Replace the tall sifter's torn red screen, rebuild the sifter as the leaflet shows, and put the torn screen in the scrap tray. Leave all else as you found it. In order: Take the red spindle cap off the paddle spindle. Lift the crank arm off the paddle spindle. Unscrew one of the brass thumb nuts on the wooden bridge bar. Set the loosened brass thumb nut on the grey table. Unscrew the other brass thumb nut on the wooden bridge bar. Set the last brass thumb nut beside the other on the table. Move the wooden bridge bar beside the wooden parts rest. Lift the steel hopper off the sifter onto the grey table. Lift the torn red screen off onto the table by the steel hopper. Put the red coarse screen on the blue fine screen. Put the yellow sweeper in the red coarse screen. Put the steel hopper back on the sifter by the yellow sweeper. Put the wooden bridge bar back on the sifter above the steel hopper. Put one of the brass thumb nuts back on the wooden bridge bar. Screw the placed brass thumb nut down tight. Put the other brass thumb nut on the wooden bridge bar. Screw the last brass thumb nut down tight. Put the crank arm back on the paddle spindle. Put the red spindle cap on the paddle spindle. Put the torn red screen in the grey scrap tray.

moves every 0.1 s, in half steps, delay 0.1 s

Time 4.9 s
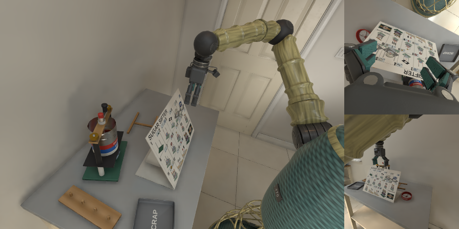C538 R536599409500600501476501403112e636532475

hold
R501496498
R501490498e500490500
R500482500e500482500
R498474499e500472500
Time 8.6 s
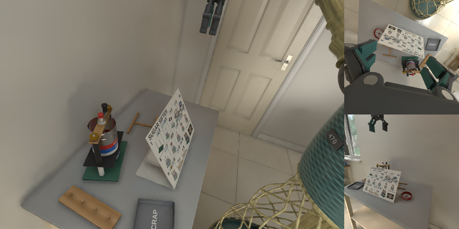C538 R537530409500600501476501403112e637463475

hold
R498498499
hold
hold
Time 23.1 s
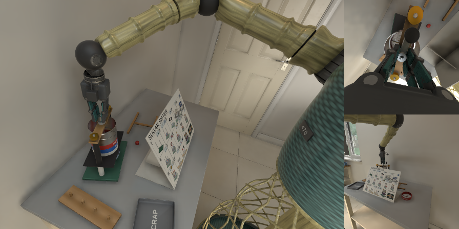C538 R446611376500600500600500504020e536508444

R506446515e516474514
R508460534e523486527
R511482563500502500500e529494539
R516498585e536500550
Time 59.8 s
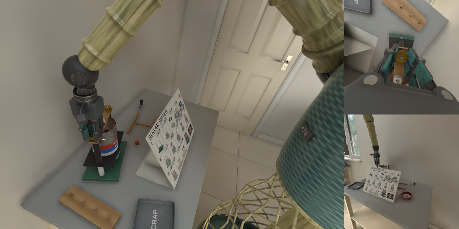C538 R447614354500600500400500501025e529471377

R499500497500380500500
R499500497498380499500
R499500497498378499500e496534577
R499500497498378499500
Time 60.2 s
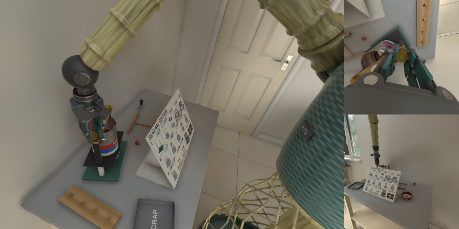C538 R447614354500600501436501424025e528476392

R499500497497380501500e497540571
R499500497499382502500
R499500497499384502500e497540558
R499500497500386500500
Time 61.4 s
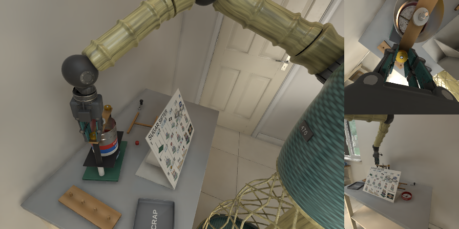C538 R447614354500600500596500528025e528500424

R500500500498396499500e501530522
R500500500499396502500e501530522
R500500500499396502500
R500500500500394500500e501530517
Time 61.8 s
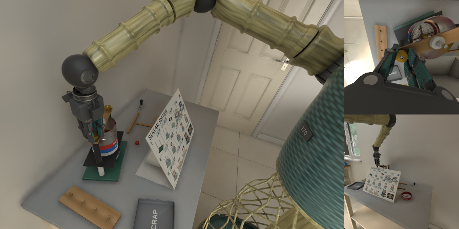C538 R447614354500600500557500582025e528506429

R501498498500396500500
R501498498500398500500e502536520
R500496500500422500500e503548524
R500498500500464500500
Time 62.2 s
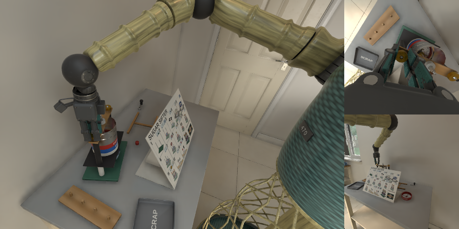C538 R447614354500600500473500596025e528512432

hold
hold
R501490498
R500478500500502500500
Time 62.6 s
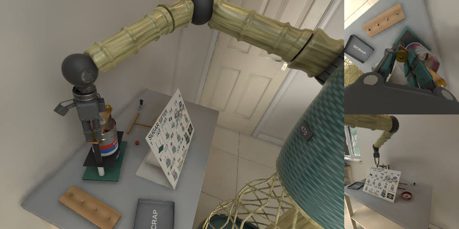C538 R447614354500600500458500591025e528516434

R500460506500510500500e509480509
R499446515500520500500e514472515
R496436537500538500500e522462524
R496434564500554500500e528460535
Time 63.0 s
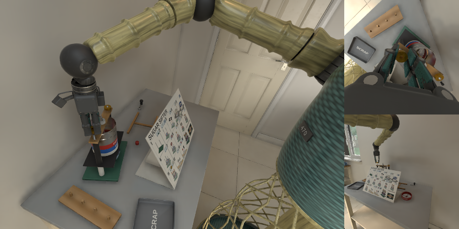C538 R447606355500600500465500594025e530512436

R493438590500564500500e537462546
R490444606498570499500e540464549
R489462616499574497500e540476549
R490482619501574498500e539488549
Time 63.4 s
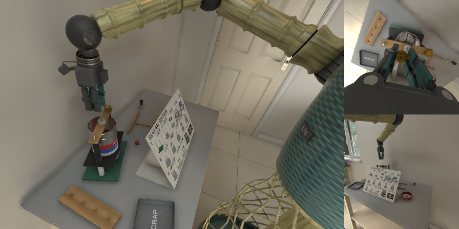C538 R445593373499600499510501599025e538503445

R488510618503572499500e532500542
R487532614500572500500e525510538
R491560602500574500500e517524531
R491580590500574500500e509530522
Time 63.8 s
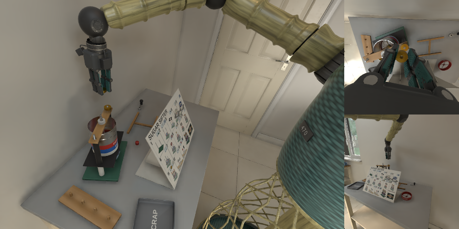C538 R443594399500600499561500579025e545503455

R493598571502572501500e498540512
R492606554502572501500e492546506
R495616540502574501500e486550497
R497620528500574500500e484554492
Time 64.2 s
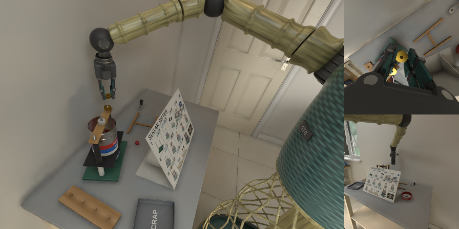C538 R441614415500600500594500535025e545512458

R499624521500574500500e479558487
R500624513502574501500e478560482
R500622506501572503500e477562480
R500622500501570503500e473564472
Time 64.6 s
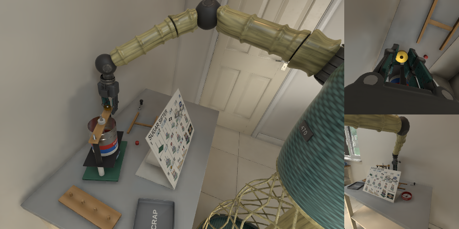C538 R441641421501600500598499479025e541525455

R499612497499566502500e474560470
R501604496500560500500e478560470
R501582498500546500500e485552476
R501564496502530501500e491544482
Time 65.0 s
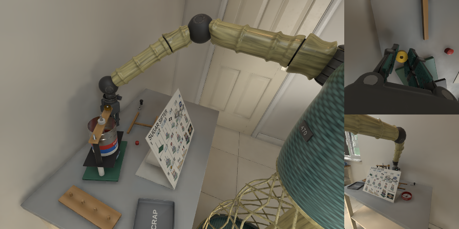C538 R441665421501600499576499435025e536538449

R501542496501514503500e495528490
R501526498
R501512498
hold
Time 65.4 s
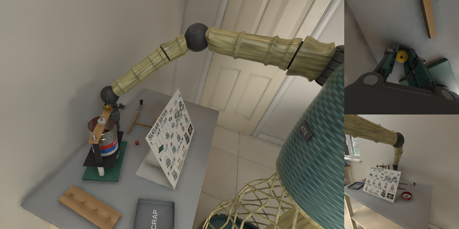C538 R441676421500600500566500425025e534545446

hold
R500500500500500500500
hold
hold
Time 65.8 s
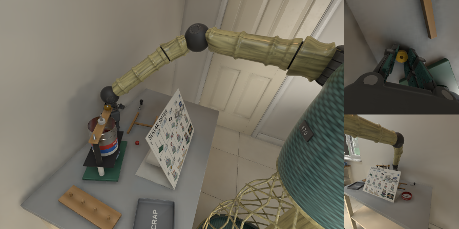C538 R441676421500600500566500425025e534545446

hold
R501500498500500500517
hold
hold
hold
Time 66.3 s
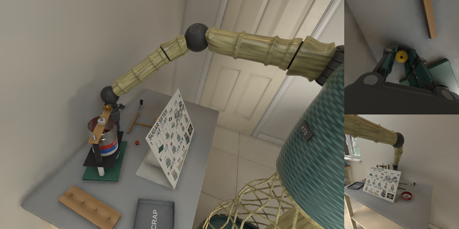C538 R441676421500600500566500425037e534545446

hold
hold
R501492498
R501482496
R501464496500512500500
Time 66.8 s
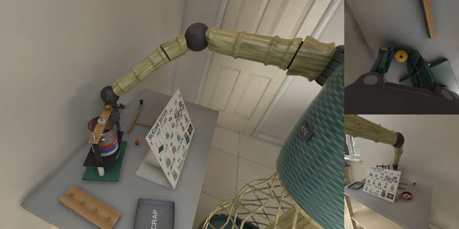C538 R441675421500600500566500425042e534545446

R501450498498530499500
R498434499498552499500e503450509
R500424500501570498500e506442508
R501412498501584498500
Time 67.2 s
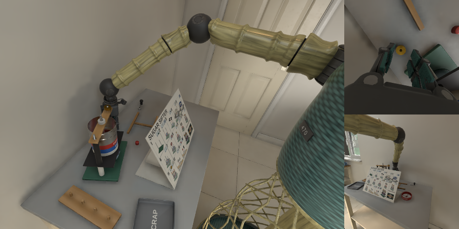C538 R441663421499600500542500409042e535536448

R502406494498592499500
R501402492498596499500e507418498
R501404490499594497500e505422491
R499404489499596497500e507418485
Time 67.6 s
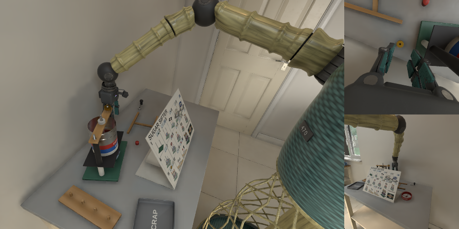C538 R441643420499600500475499403042e537519449

R500404487499596497500e506418481
R503406484501594498500e509418478
R505404478501594498500e511416474
R508408471499594497500e509416465
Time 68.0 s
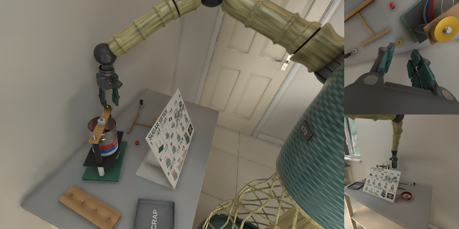C538 R442623417499600500417500444042e539501445

R506414464499594497500e508420458
R508428452499590497500e504424449
R511444441500584500500e500432443
R512472439501572498500
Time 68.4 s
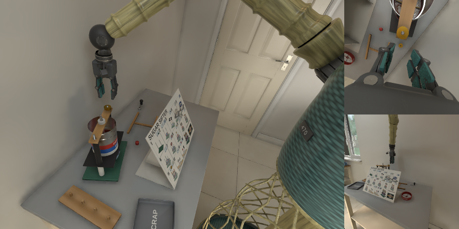C538 R443606409500600500400500509042e541483437

R510494444501560498500
R506504462500540500500
R503504478500524500500
R503500491
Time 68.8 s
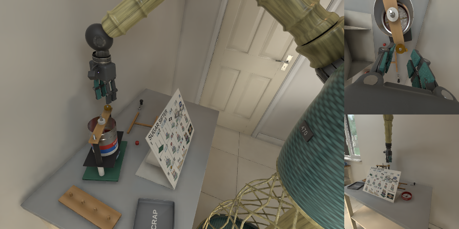C538 R445604399500600500411500546042e539475425

R503500499498502499500
hold
R500500500500500500500
hold
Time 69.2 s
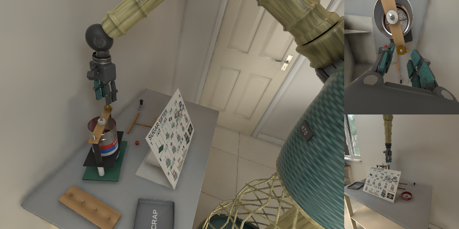C538 R446605398500600500413500548042e539474424

R501500498500502500500
R501504498500508500500
R500508500500518500500e497502495
R500514500500530500500e493502489
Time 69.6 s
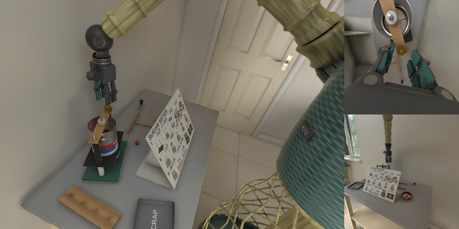C538 R446605398500600500415500552042e538474423

R501522498500538500500e491502482
R501532498500532500500
R503538499500520500500
R500536500500510500500
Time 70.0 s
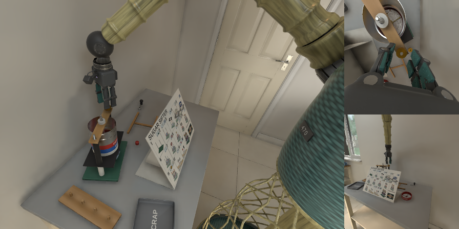C538 R446611398500600500429500571042e536475420

R500530500500504500480
R500516500
hold
hold
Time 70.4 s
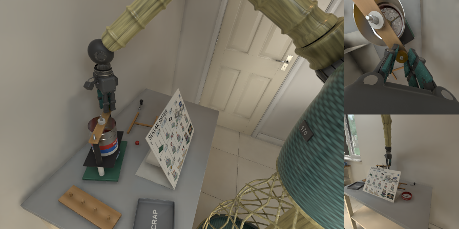C538 R446616398500600500432501573025e534479419

R500498500500500500495
hold
hold
R500498500502452501500e506512527
R500498500501404503500
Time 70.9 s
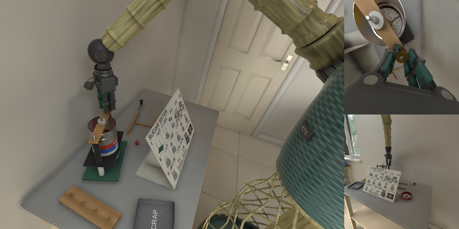C538 R446616398500600499431501573025e534479419

R500498500499386502500e512530559
R500498500499384502500
R500498500500386500500e511536554
R498498499500388500500
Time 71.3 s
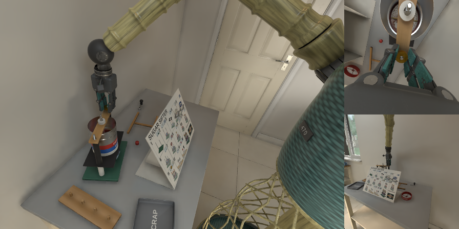C538 R446616398500600500400500503025e536484429

R500498500499388502500e509536547
R500498500499390502500
R500498500499390502500e510534539
R500498500500390500500
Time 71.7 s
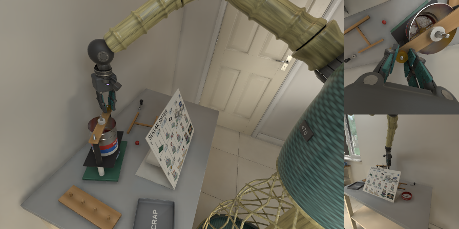C538 R446616398500600500431500428025e538492439

R500498500500392500500e508534532
R500498500500392500500
R500498500500394500500e509530528
R500498500499394502500
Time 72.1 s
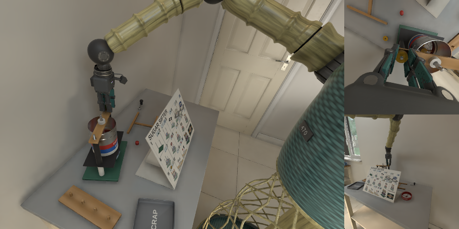C538 R446616398500600500505500400025e540499445

R500498500499396502500e508524522
R500498500500396500500e506526519
R500498500500396500500e508538526
R500498500500396500500e509536524
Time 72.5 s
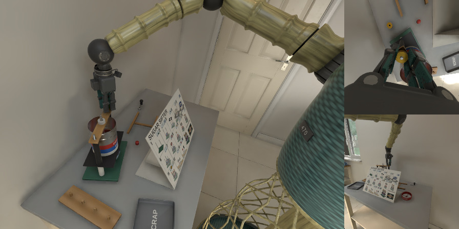C538 R446616398500600500575500433025e541505450

R500498500499396502500
R500498500499396502500e506522515
R500498500501396503500
R500498500501396503500e504522512
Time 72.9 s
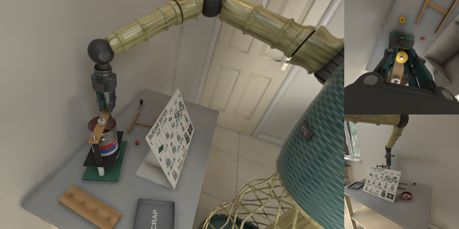C538 R446616398500600500600500505025e542511454

R500498500499394502500
R500498500500394500500e505518510
R500498500502396501500
R500498500501398503500e504512508
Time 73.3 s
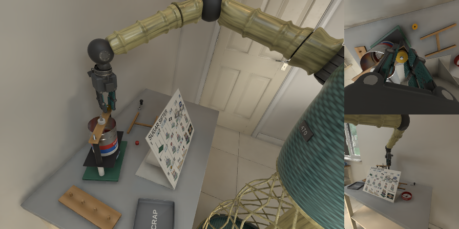C538 R446616398500600500567500574025e543515456

R500498500499398502500
R499498502500410500500e504516508
R500498500500452500500
hold
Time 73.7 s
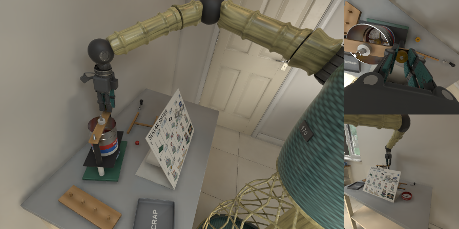C538 R446616398500600500500500600025e543518457

hold
R500500500500500500500
hold
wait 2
R500500500500502500510
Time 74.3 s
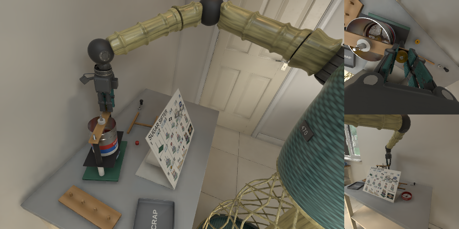C538 R446616398500600500493500600025e543519457

hold
hold
hold
hold
